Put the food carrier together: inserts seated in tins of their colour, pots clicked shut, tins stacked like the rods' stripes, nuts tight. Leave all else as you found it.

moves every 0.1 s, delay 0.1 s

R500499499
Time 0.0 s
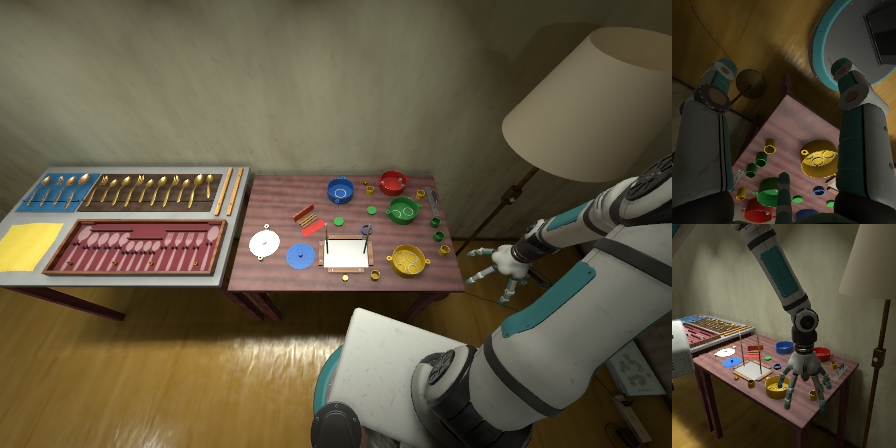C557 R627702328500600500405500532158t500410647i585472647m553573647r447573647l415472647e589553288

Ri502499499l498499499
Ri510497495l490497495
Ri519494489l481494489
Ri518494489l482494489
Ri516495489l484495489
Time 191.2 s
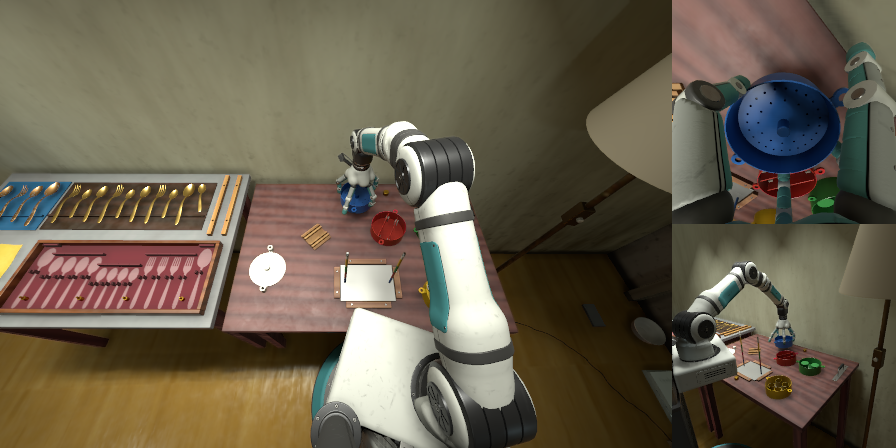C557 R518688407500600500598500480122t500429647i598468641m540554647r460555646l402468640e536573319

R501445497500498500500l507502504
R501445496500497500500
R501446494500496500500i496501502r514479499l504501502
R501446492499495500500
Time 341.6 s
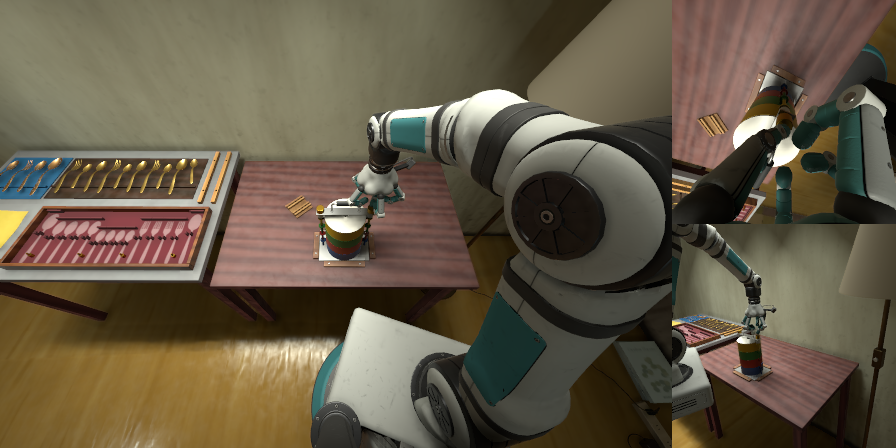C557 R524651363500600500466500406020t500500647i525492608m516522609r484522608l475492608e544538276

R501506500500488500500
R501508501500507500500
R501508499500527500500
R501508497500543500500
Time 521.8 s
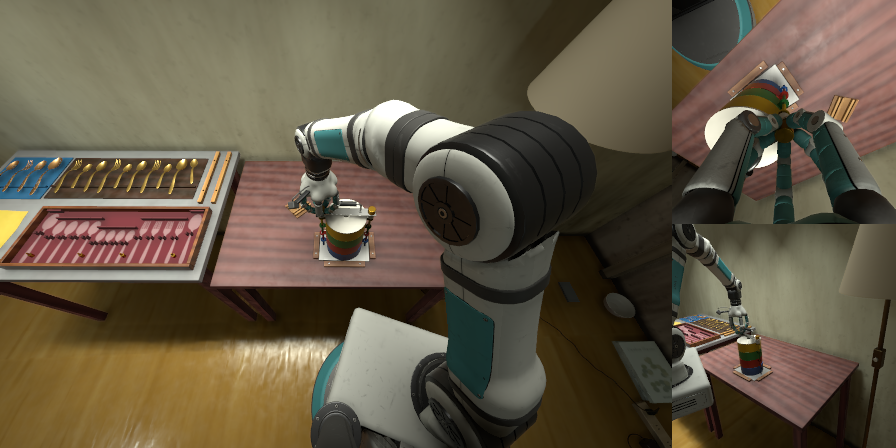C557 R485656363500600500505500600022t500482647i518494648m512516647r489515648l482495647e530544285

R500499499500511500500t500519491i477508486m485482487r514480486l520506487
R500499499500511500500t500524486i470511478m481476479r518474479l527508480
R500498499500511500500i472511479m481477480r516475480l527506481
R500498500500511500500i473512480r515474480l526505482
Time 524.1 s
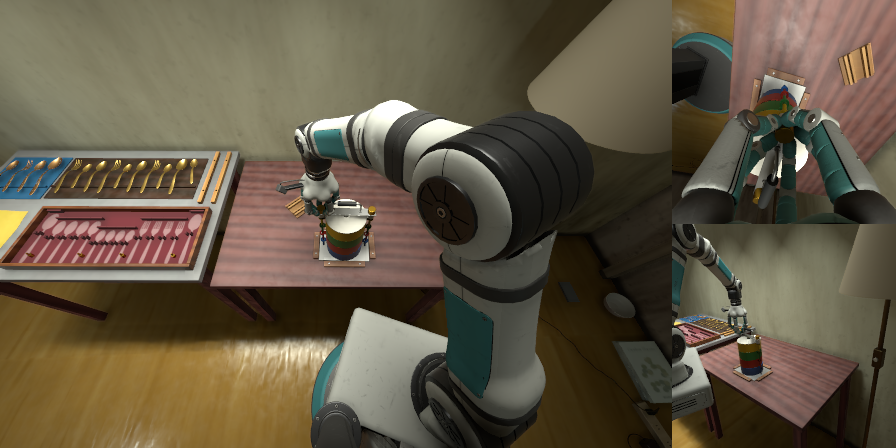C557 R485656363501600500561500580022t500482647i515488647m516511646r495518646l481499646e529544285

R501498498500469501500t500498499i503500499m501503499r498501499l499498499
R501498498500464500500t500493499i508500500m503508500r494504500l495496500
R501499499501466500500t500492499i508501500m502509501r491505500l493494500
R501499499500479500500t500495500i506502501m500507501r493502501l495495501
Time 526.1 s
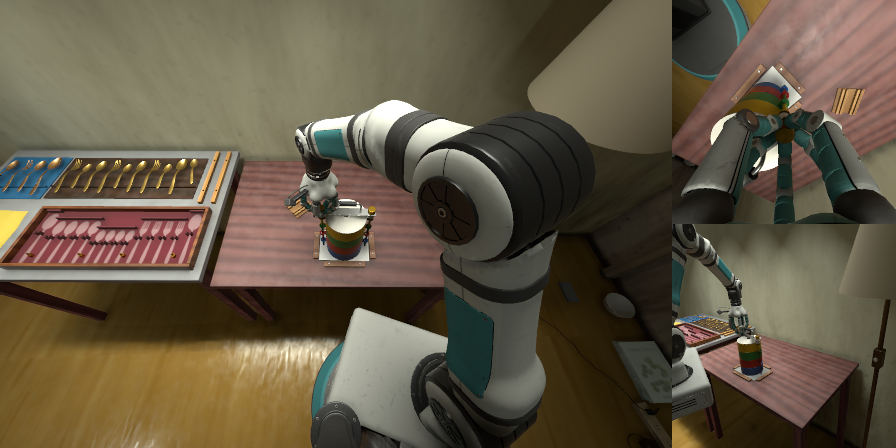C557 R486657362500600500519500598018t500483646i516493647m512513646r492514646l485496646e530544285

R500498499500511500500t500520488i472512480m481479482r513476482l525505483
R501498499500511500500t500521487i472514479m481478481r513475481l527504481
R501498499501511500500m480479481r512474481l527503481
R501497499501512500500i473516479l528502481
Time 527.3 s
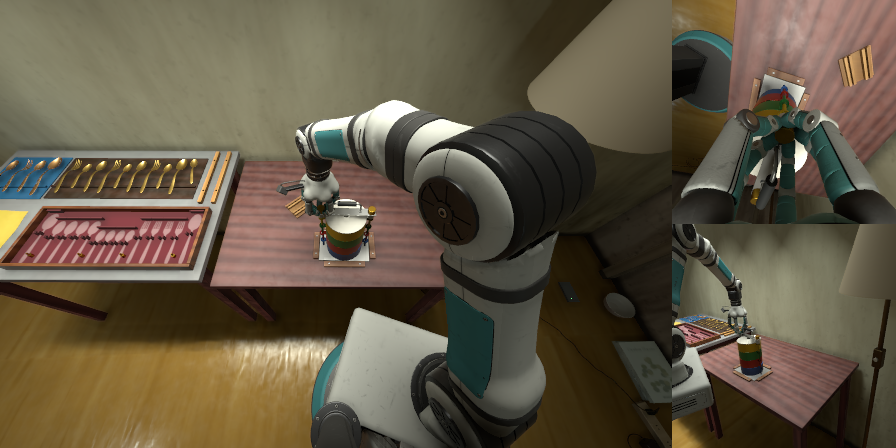C557 R486657362500600500562500579017t500484646i513489646m515509646r496516645l485499645e530544285

Rt501521487i477527478m472487481l529490481
Rt501521487r502468481l530489481
Rt501516491i480521484m479487486r505475486l524495486
Rt500505497i493506496m493496496r502492496l508498496
R500496499t500499500i501500500m501500500r501501500l499500500
R500497499500500500500m500501500r500501500
R500498499500495500500m500501500
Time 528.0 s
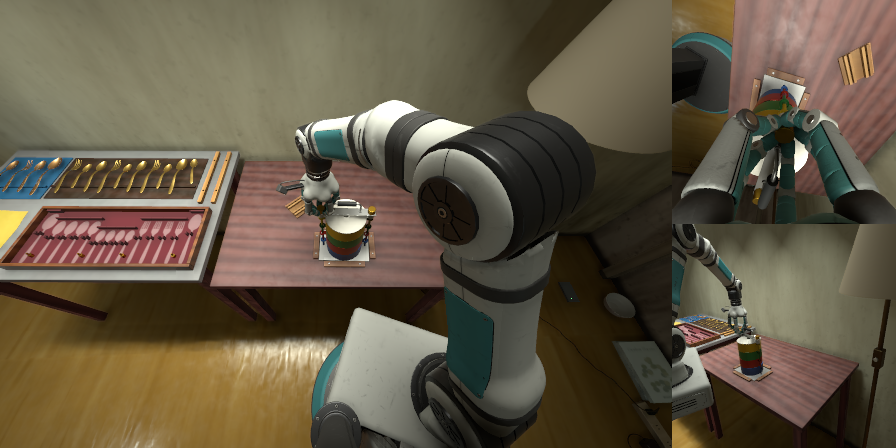C557 R486656362500600500562500579021t500482647i514488647m516510646r495517646l482500646e530544285

R501498499500482500500t500500499i501501499m499501499r499500499l501498499
R501498499500469500500t500498499i503500499m501503499r498501499l499498499
R501498499500463500500t500493499i509500499m502508499r494504499l495495499
R501499498500466500500t500493500i509502500m501508501r492503501l494494500
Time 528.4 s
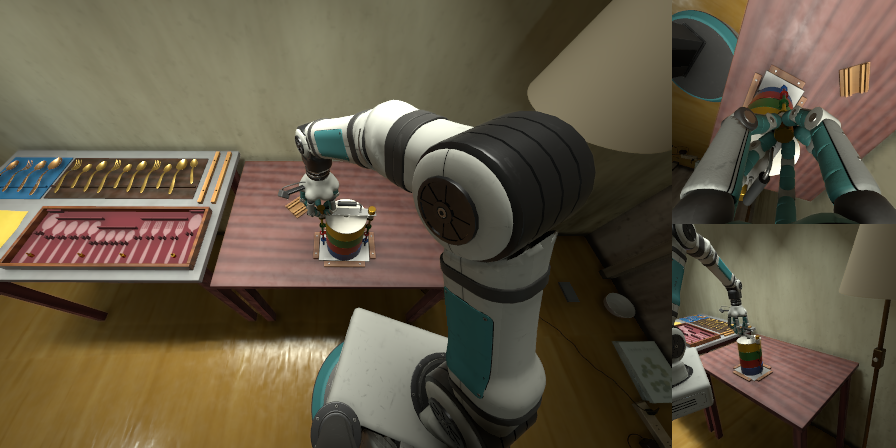C557 R486656363500600500532500595024t500480646i516488646m516512645r493518645l481498646e530544285

R501499498500480500500t500496500i506503500m499507501
R501499499500493500500t500499501i503503501r496500501l498497501
Rm498502501
hold
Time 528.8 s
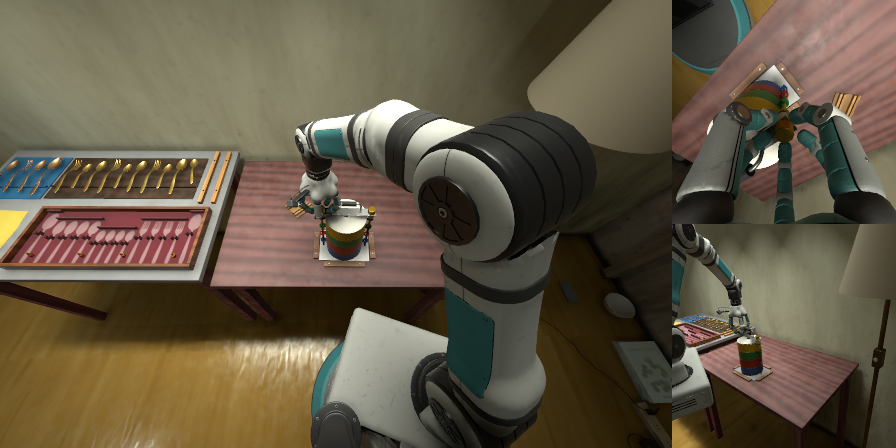C557 R486656363500600500506500600034t500475646i524491646m516520646r486520646l476492646e530544285

R501499498500500500500t500502500i499501500r500499500
R501499498500497500500t500505500i495502500m497497500r502496500l504502500
R501499499500493500500t500505500m497496500
Rt500505500i495502500m497496500r503496500l504502500
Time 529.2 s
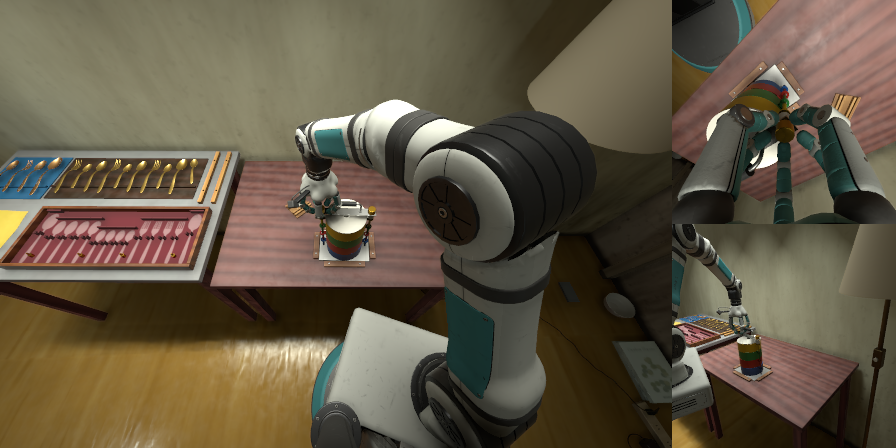C557 R486656363500600500501500600028t500479647i521493647m513519647r487518646l478493647e530544285

Rt500505500i495502500m497495500r503496500l505502500
Rt500505500i495502500m497495500
Ri499500500m498497500r503496500l505502500
R501499499500503500500t500500499m500500499r501500500l505502500
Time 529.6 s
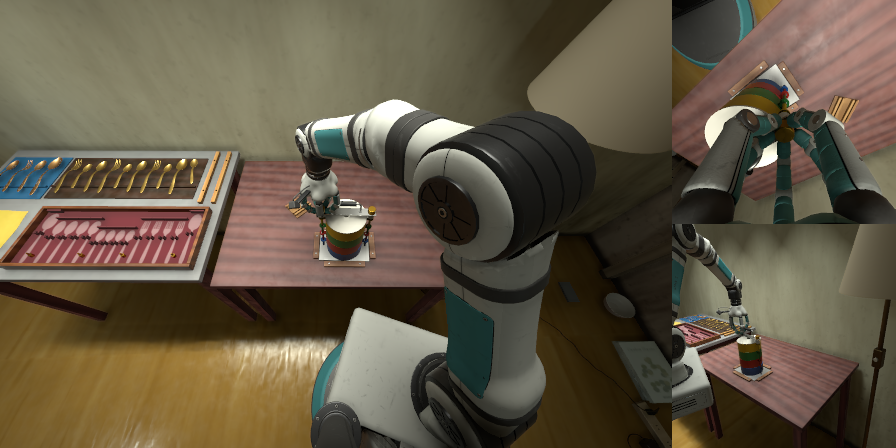C557 R486656363500600500500500600021t500482648i518494648m511516648r489515647l483494647e530544285

R501499499500506500500i500500499l503501500
R500499499500507500500t500512494i484506491m490487491r508489492l512504492
R500499499500507500500t500520490i474509484m484478485r514480485l521507485
R500499499500508500500t500520489i473509483m483477483r514479484l523507483
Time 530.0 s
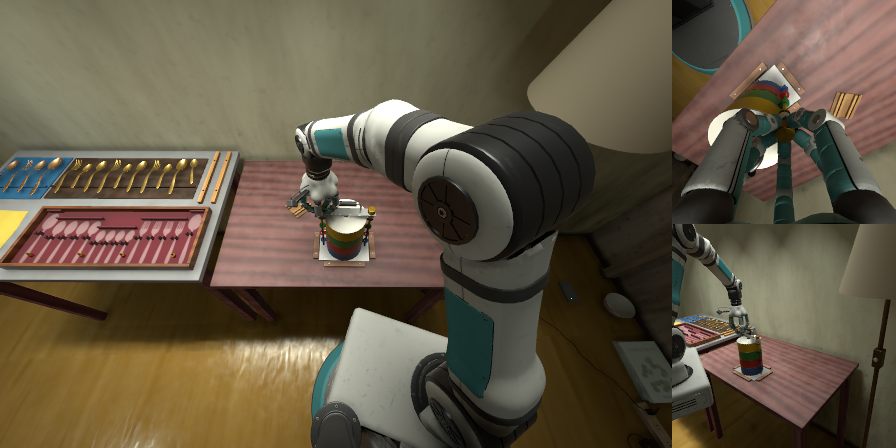C557 R486656363500600500510500599018t500483647i517494647m510515646r491514646l485495646e530544285

R501498499500508501500t500520488i473510482m483477482r514478483l524507483
R501497499501508501500t500522486i471511479m481475479r516476480l527507480
R500497499501508500500t500525484i468513475m479473476r516473477l529507478
R500497499500508499500t500526483i467514474m478472475r516472476l530506477
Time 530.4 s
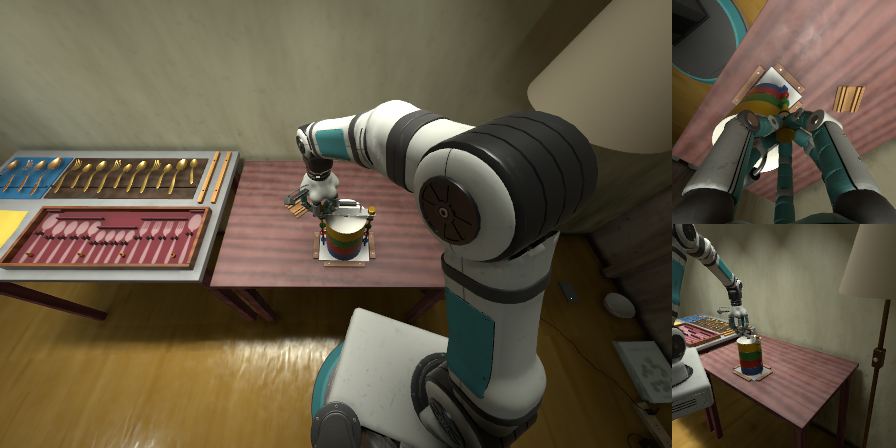C557 R486657362500600500522500598017t500484647i516493647m512513646r493514646l485497645e530544285

R500497500500508500500l531505477
R500497500500508500500i468515474m477473475r515471476l531504477
R500497499500508500500
R500497499501508500500i469517474m476474475r514471476l531502477
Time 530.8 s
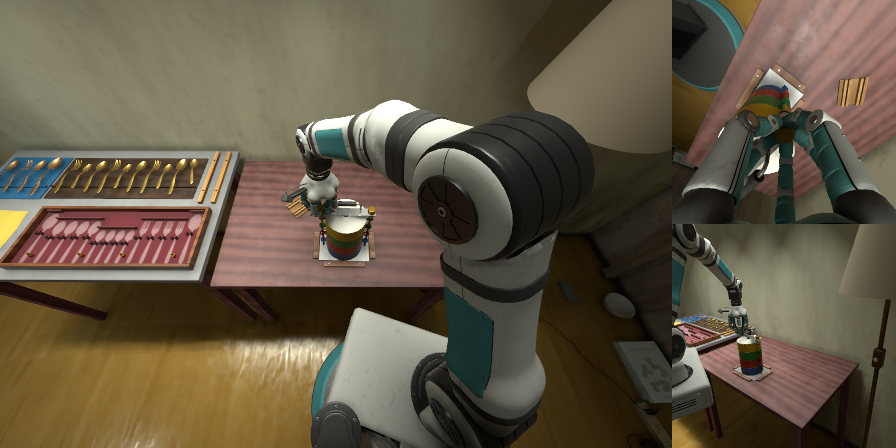C557 R486657363500600500533501594017t500484647i515492646m512512646r493515646l485498645e530544285

R500497499501508500500
R500497499500508500500i470519474m475475475r513470476l532500476
R501497499500508500500
R501497499500508500500i471520475m475477476r512468476l533499476
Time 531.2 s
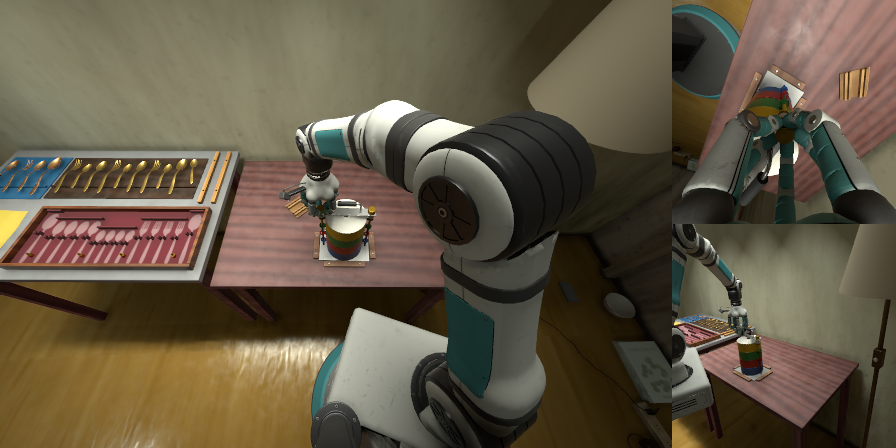C557 R486657362500600500543500590017t500484647i514491646m513511646r494515645l485498645e530544285

R501497499500508500500i471521474m474477476r511468476l533498476
R500497499500509500500
R500497499500509500500t501526483i471523474m472479476r509467476l533497476
R500497499500509500500t501526483i472524474r508467476l534495476
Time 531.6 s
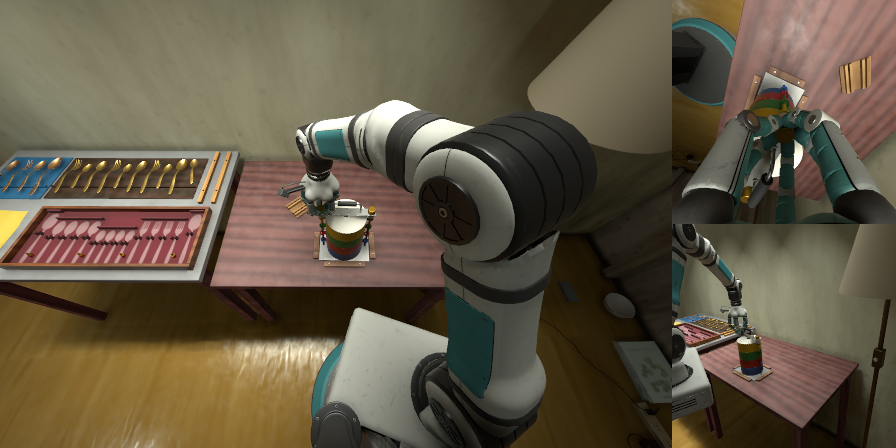C557 R486657362500600500553500585017t500484647i514490646m514510646r495515645l485498645e530544285

R500497499500509500500
R500497499500509500500t501526483i472526474m470481476r507466476l534493476
R500497500500509500500t501526483i473527473r507466476l534492476
Rt501526482i473528473m468482475l534491475
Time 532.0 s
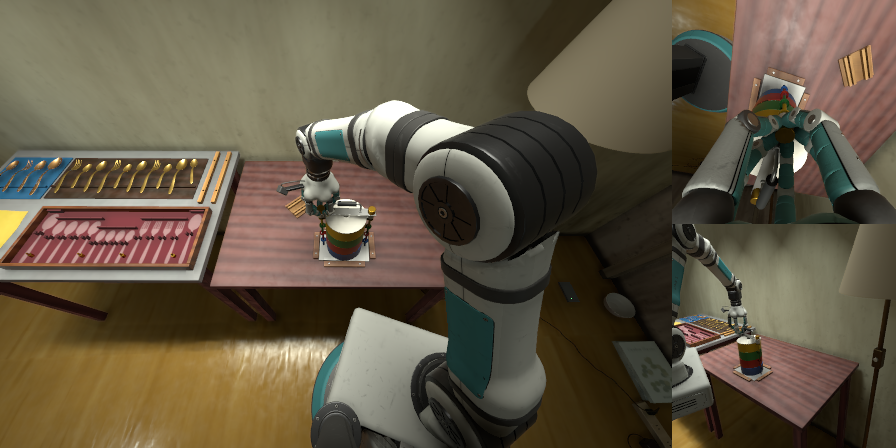C557 R486657362500600500562500579017t500484647i514489646m514510646r494515645l485499645e530544285

Rt501526482i474529473r507466475l534489475
Rt501526482i474530473r506465475l535488475
Rt501526482i474531473m467483475l535487475
Rt501520488i478525480m474484481r507472481l529493481
R500496499t500507496i491507495m492494495r503491495l510499495
Rt500499500i501500500m501500500r500500501l499500500
R500496500500500500500m500501500r499500500
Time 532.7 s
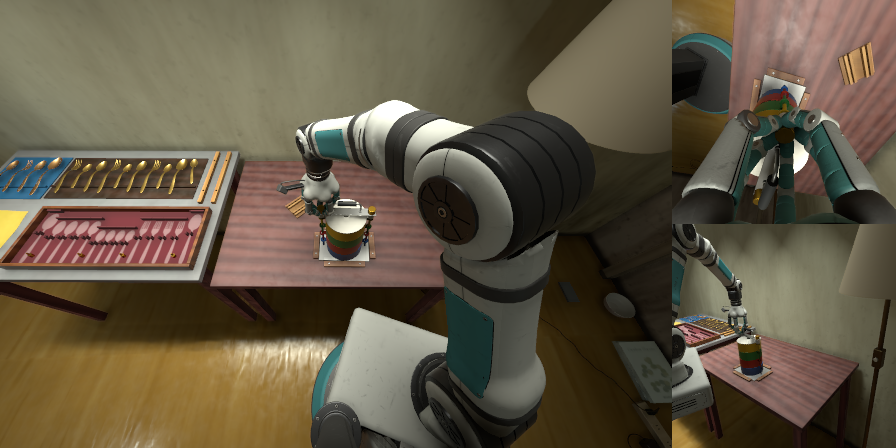C557 R486657362500600500563500578018t500483647i514488646m515509646r495516645l484500645e530544285

R500498499500494500500r498500500
R501499499500481500500t500500499i501501499m499501499l501498499
R501499499500468500500t500498499i503500499m501503499r498501499l499498499
R501499498500464500500t500494499i507501500m502507500r495504499l495495499
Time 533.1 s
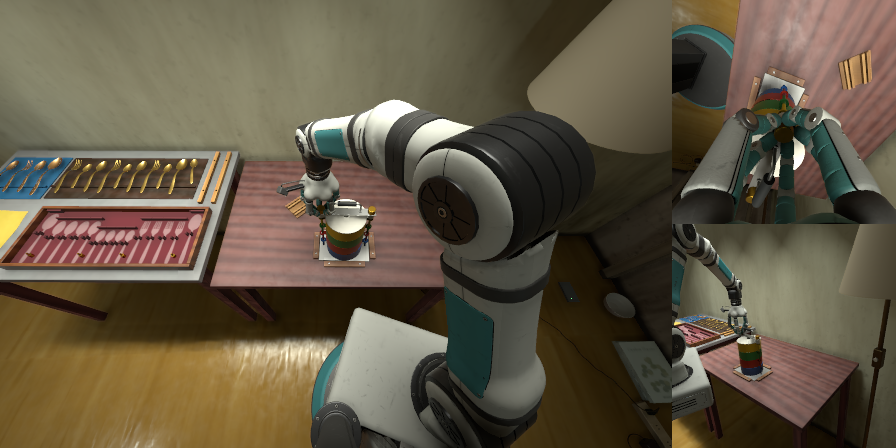C557 R486656363500600500545500589022t500480647i516488646m515511646r493517646l482498646e530544285

R501498498500466500500t500493499i508502500m501508501r493505500l494494500
R501499499500479500500t500495500i506503501m500507501r494503501l495495501
Rt500499500m499504500
Rl499500501
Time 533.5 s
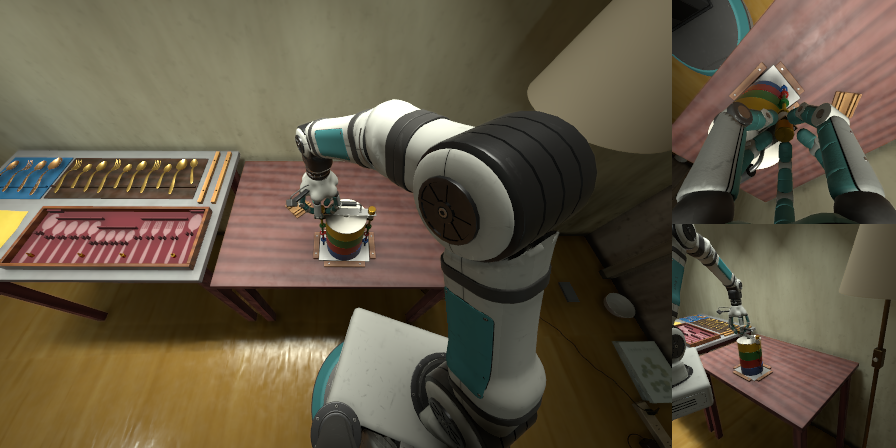C557 R486656363500600500507500600035t500474646i523491646m516519647r486521646l476492646e530544285

Ri500501500m499501500
R501498498
R501496498500504500500
R500492499500509500500
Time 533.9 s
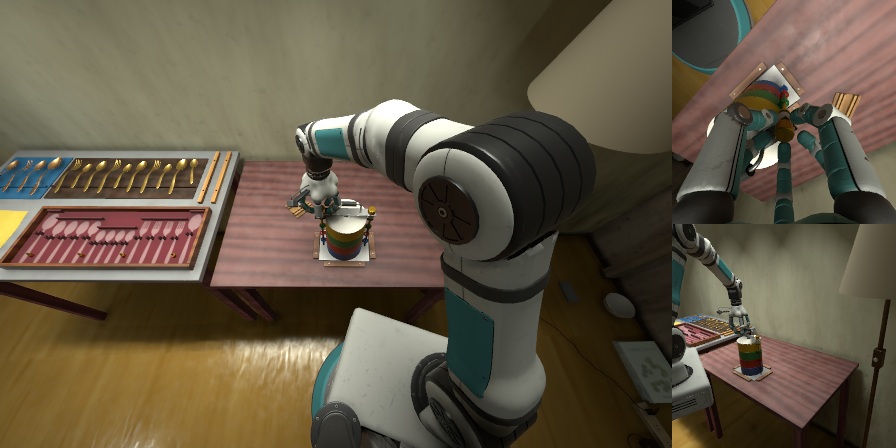C557 R486656363500600500509500600035t500475646i524492647m515521646r486521646l476493647e530544285

R500483499500513500500
R502474499500513500500
R509464498500505500500
R519461498500494500500
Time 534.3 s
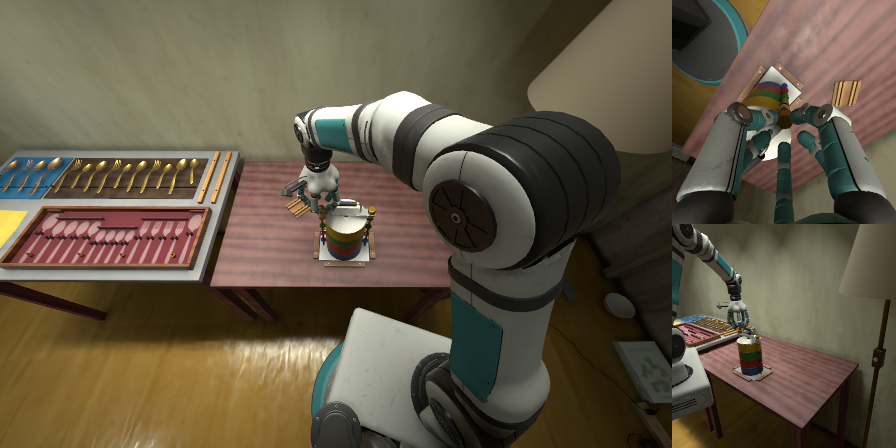C557 R487645363500600500524500597035t500475646i524492647m515521646r486521646l476493647e533541280

R536474497500484500500
R549491497500477500500
R555499497500475500500
R554501497500475500500
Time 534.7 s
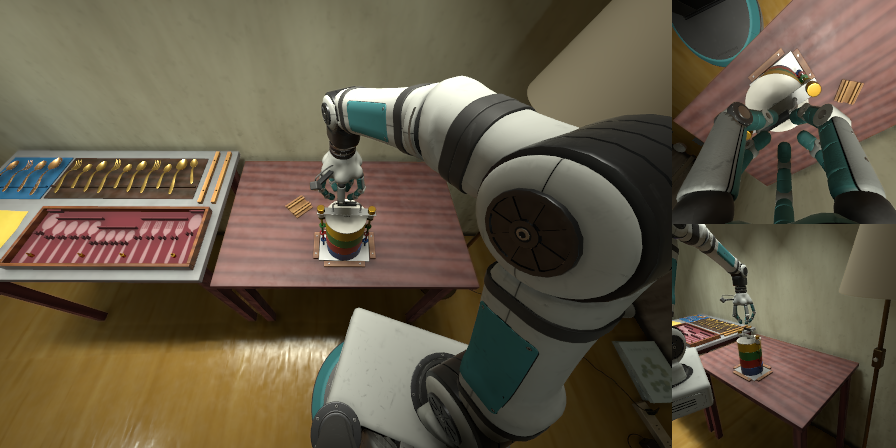C557 R506639362499600500493500600035t500475646i524492647m515521646r486521646l476493647e541537274

R549505497500476499500
R542512497500480499500
R525522498500488499500
R509530499501494499500
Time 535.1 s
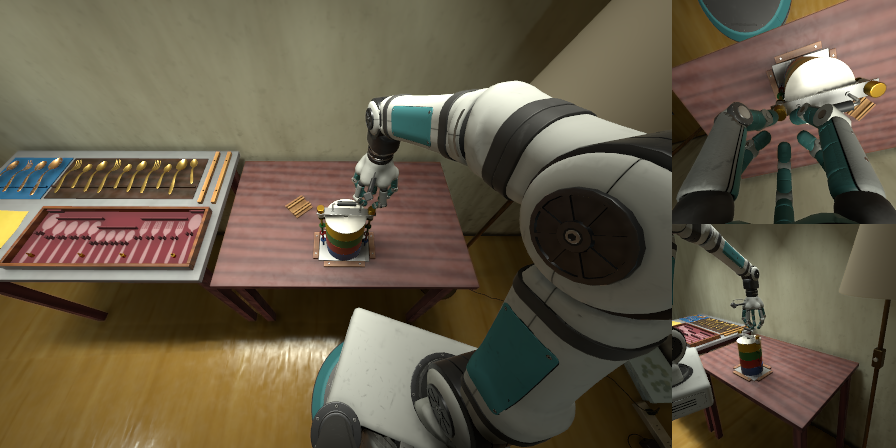C557 R524645361500600500465500594035t500475646i524492647m515521646r486521646l476493647e545536273

R501529499500492500500
R500522499500488500500
R501514499501488500500
R501507498501490500500
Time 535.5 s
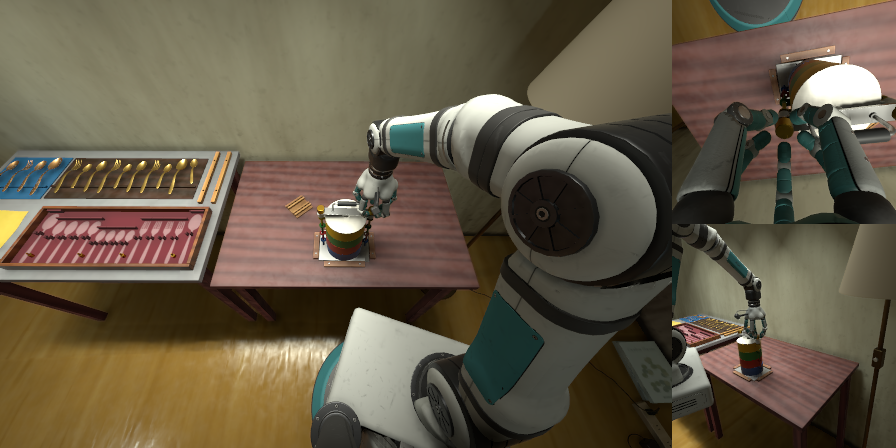C557 R524655361500600500451500587035t500475646i524492647m515521646r486521646l476493647e544538277

R501502498
R500500499500499500500
hold
Rm500499500
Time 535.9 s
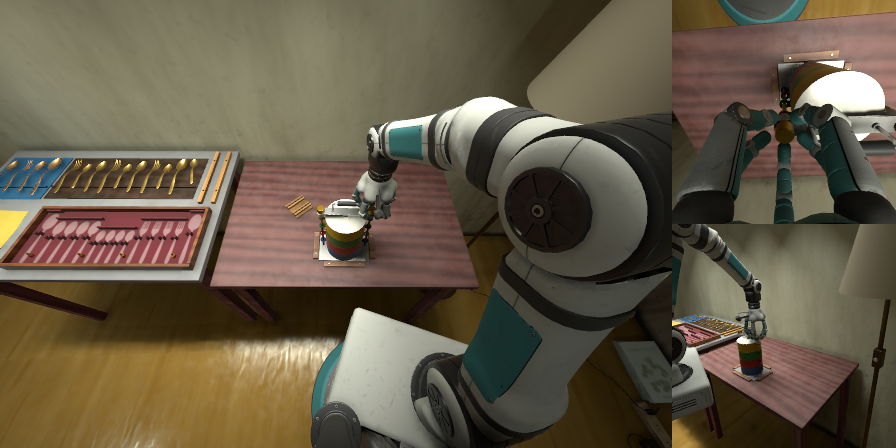C557 R524656361500600500447500585035t500475646i524492647m515521646r486521646l476493647e544538278

R501499498500499500500t500501500i498501500r500499500l502500500
R501499498500496500500t500504500i495502500m498496500r502496500l505501500
R501499499500493500500t500504500i495502500l505501500
R500499499500495500500t500504500i495502500m498495500r503496500l506502500
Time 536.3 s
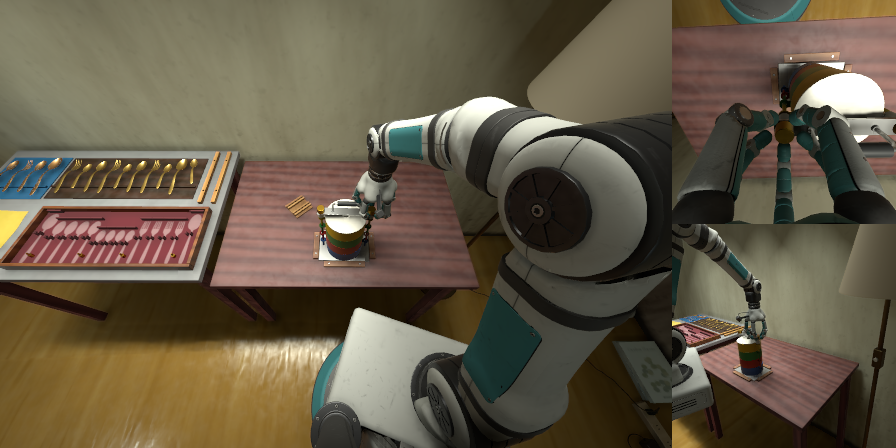C557 R524656362500600500442500582030t500478646i521493647m513520647r487518646l479493647e544538278

Rt500504500i495502499m498494499r503496500l506502499
Rt500504500i495502499m498494499r503496500l506502499
Rt500504500i499500499m498494499r503496500l501500499
R501499498500503500500t500499500m498495500r501500500
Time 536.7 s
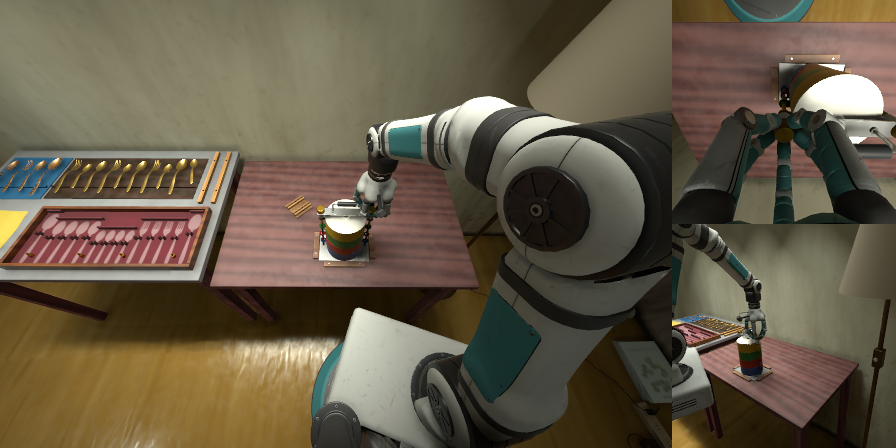C557 R524656361500600500441500581022t500481647i518494647m510517647r489515647l483494647e544538278

R501499498500507500500t500504498i494502497m498495498r504495497l507502497
R501499498500509500500t500513493i481506490m491485490r511484489l519506489
R501499498500509500500t500521487i472509481m484477480r517475480l529509480
R501499498501509500500t500522486i469510478m481475477r518472476l532509477
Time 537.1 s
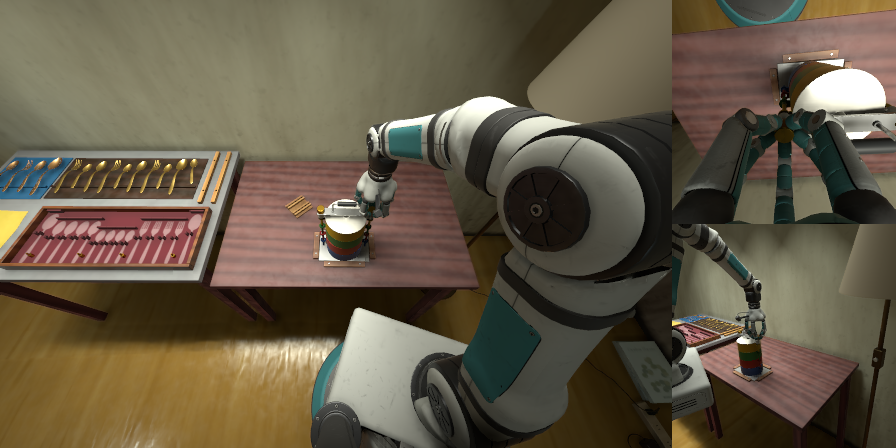C557 R524656361500600500451500587018t500483646i516494646m510514646r491515646l484496646e544538278

R501498498501509500500i471511478l531507478
R501497499500510500500r515472477
R501497499500510500500t500520487i472513479l531505478
R501497498500509500500m480478478r513471478
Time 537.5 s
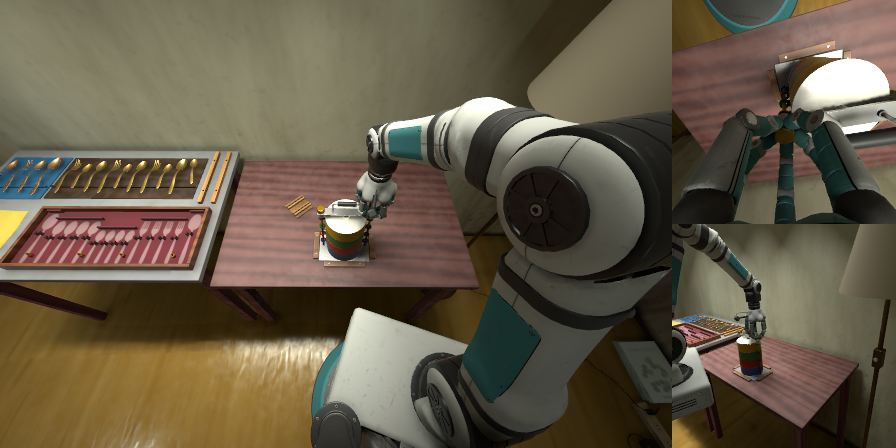C557 R524657361500600500464500593017t500484645i515492646m511513646r493515646l484497646e544538278

R500497498500509500500
R500497498500510500500i473516478r512471478l531503478
R500497499500510500500
R500497499500510500500i473518478m477479478r511470478l531502478
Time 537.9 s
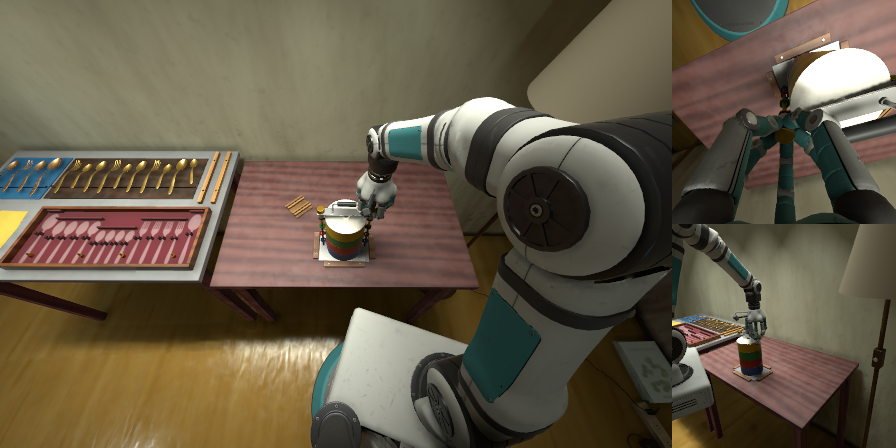C557 R524657361500600500477500597017t500484645i515491646m512512646r493515646l485498646e544538278

R500497498500510500500
R500497498500510500500i474520478m476481478l531500478
R500497498500510500500m475481478l532498478
R500497499500510500500i475521478m474482478r510469478l532496478
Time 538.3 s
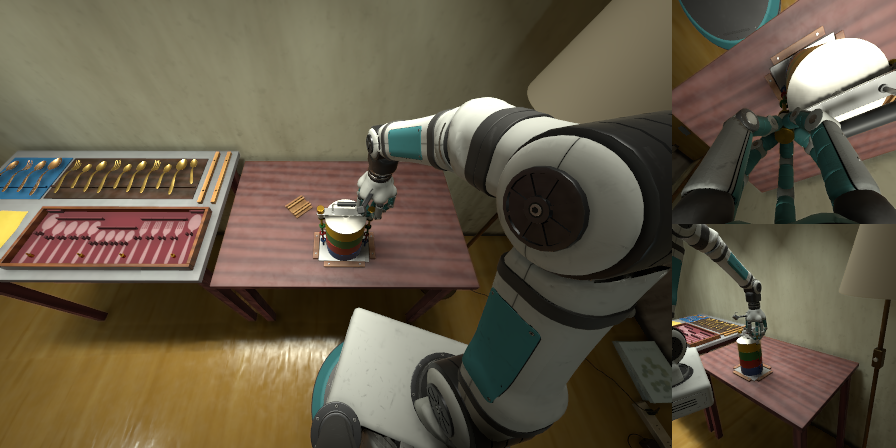C557 R524657361500600500490500600017t500484645i514491645m513511645r494515645l484499646e544538278

R501496499500510500500
R501496498500511500500i476523478m473483478r508469478l533494478
R501496498501510500500t501520487i477525478r507468478l533492478
R500497499501507500500t501520487i477526478m471484478l534490478
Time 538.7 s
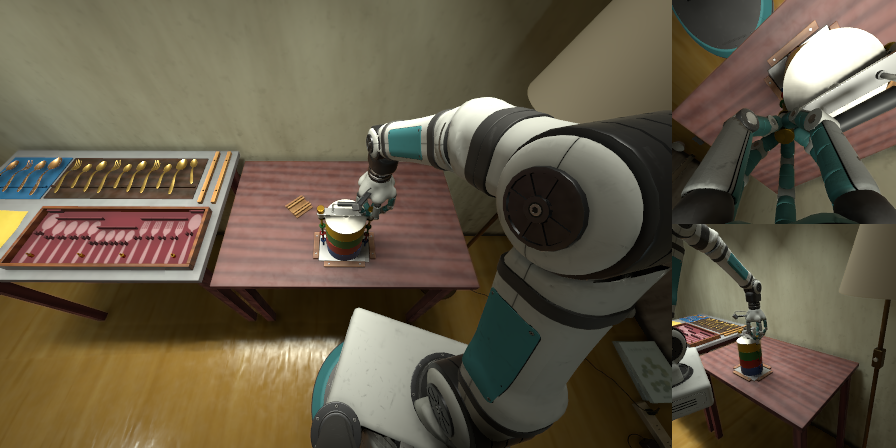C557 R524657361500600500503500600017t500484645i514490645m513511645r495516645l485500645e544538277

Rt501520487i477527478r506467477l534489478
Rt501520487i478528478m470485478r505466477l534488478
Rt501520487m469486478l534487478
Rt501516491i481522484m476486483r507473483l529492483
R501496498t500506497i493506496m492495496r502491496l510498496
R501495498500502500500t500499500i500499500m501500500r499500500l500499500
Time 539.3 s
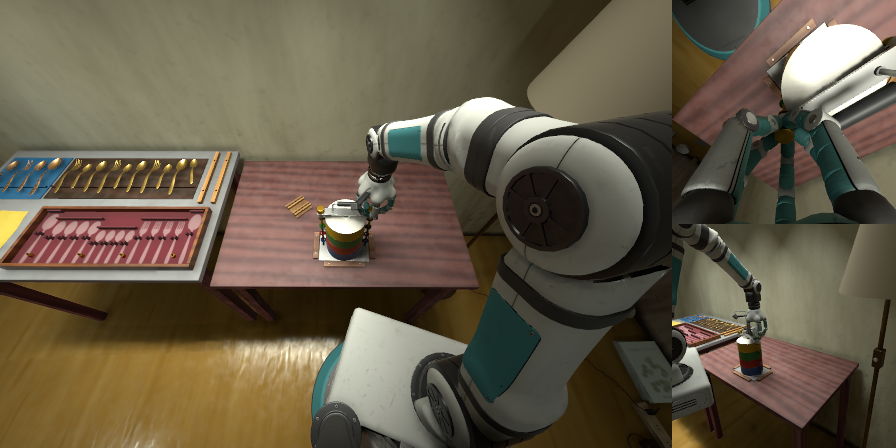C557 R524657361500600500505500600018t500483646i514490646m514511646r495516646l484500646e544538278

R500497499500499500500m500501500r499500500l499499500
R500498499500494500500t500499499i501501499
R501499498500481500500t500500499i501501499m499501499r499499499l500498499
R501499498500469500500t500498499i503501499m501502499r498501499l499498499
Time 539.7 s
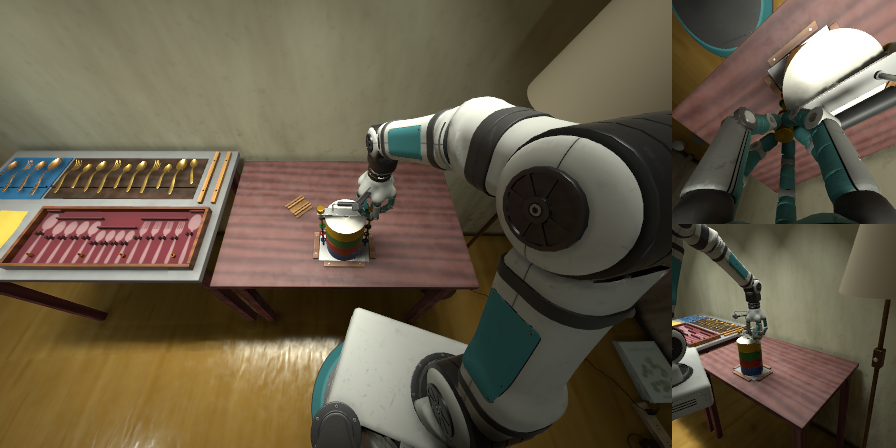C557 R524656361500600500490500600022t500481646i516489646m515512646r494518646l481500646e544538278

R501499499500464500500t500494500i507501500m502506499r494504499l494495499
R501499499500466500500t500494501i507502501m501508500r492503500l494494500
R501499498500479500500t500496501m500506501
Ri503502501m499503501r496500501l498497501
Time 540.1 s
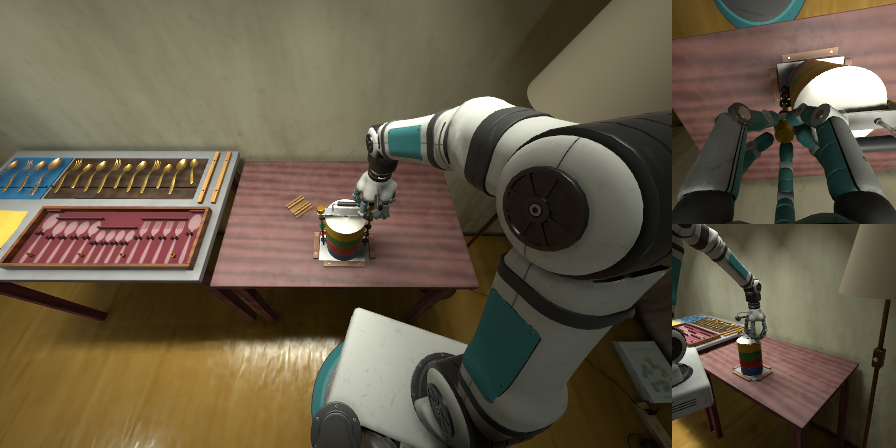C557 R524656361500600500447500585034t500475646i522491646m515519646r486521646l476494646e544538278

Rm499501501
R500499499
Rt500497500i503500500m501502500r499502500l498499500
R501497499500504500500t500494500i506498500m503505500r497505500l495498500
R501494499500507501500t500491500i509497500m505507500r495507500l492497500
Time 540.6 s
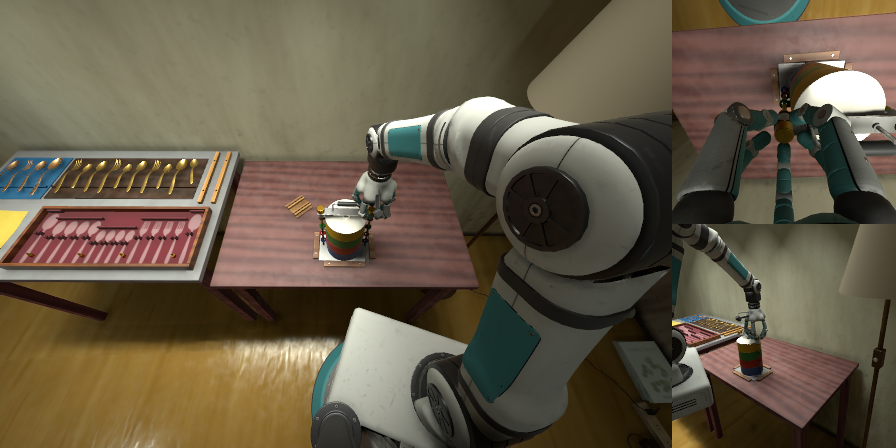C557 R524656361500600500447500585036t500474646i524492646m515521646r485521646l475492646e544538278

R501490499501511501500t500492500i509497500m505507500r495507500l492497500
R501486499501514500500
R500478498500510500500
R500469498500504500500
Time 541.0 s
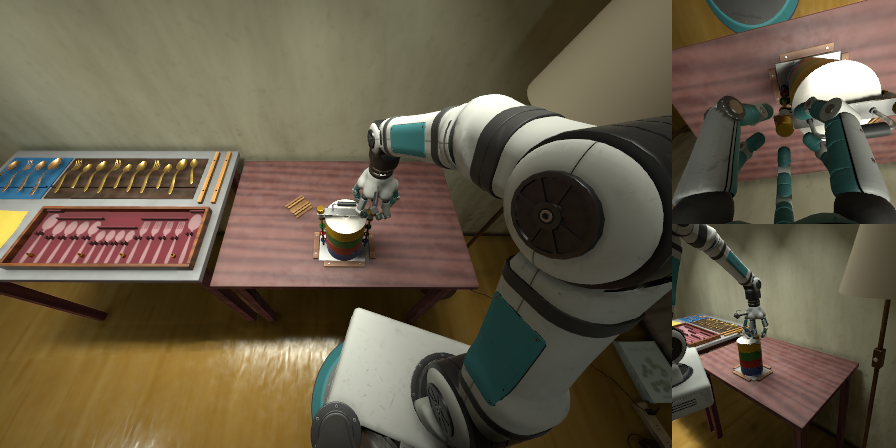C557 R524651361500600500463500593054t500465646i533489646m520528646r480528646l467489646e545537274

R501461499500501500500
R501457499
R501461499
R500469499
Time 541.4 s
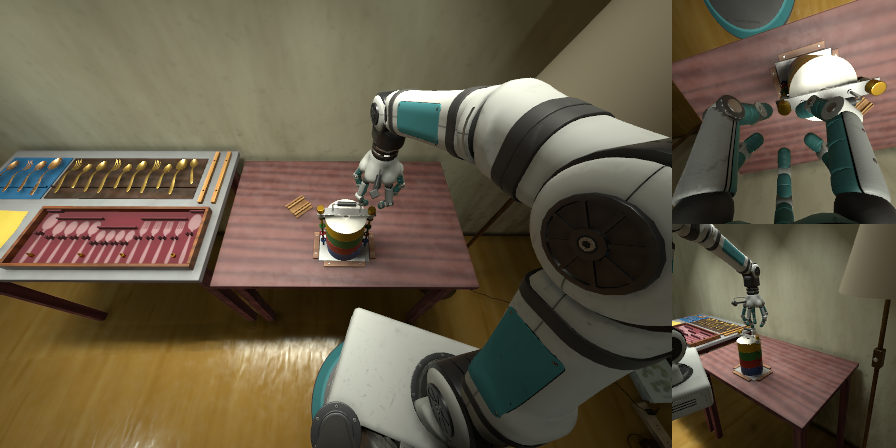C557 R524634362500600500465499594055t500465646i534489646m521529646r479529646l466489646e546535268

R500479499
R501487499
R501493499
hold
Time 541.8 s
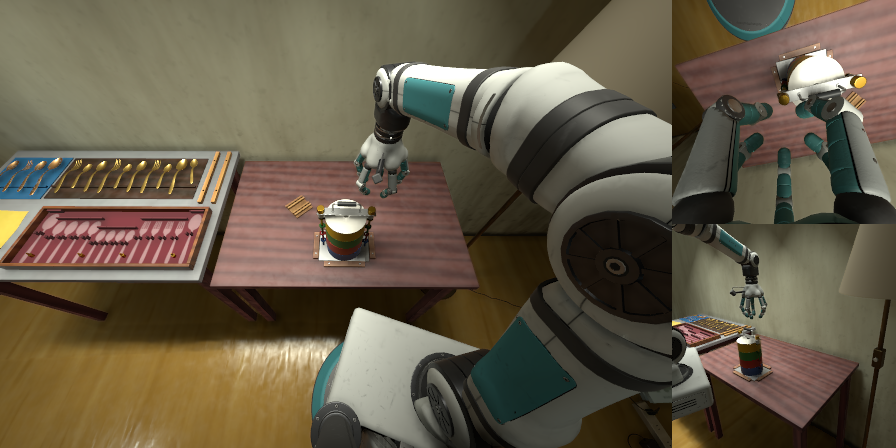C557 R524626361500600500464500593055t500465646i534489646m521529646r479529646l466489646e547534266

hold
hold
hold
hold
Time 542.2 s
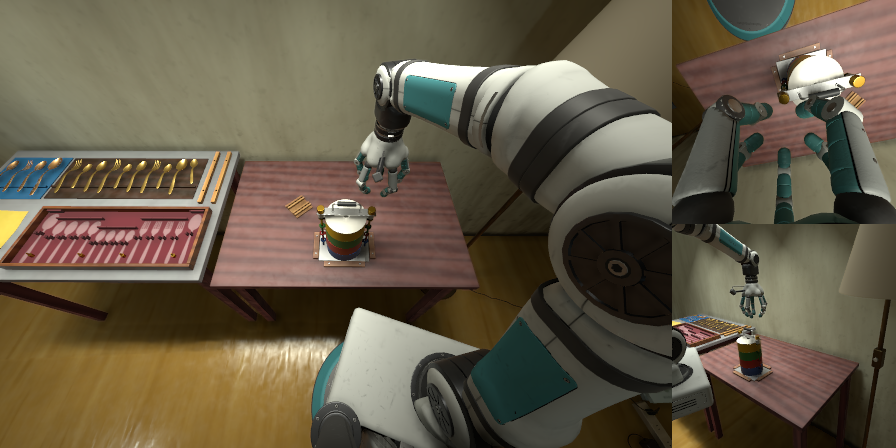C557 R524626361500600500464500593055t500465646i534489646m521529646r479529646l466489646e547535266

hold
hold
hold
hold
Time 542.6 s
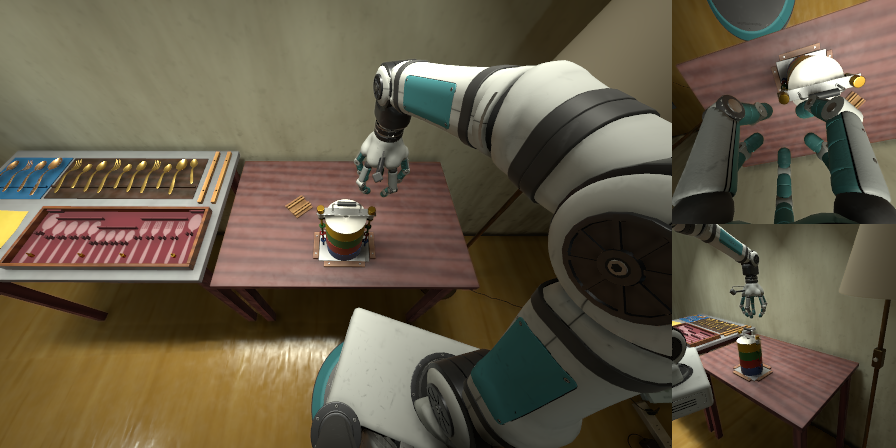C557 R524626361500600500464500593055t500465646i534489646m521529646r479529646l466489646e546535266

done
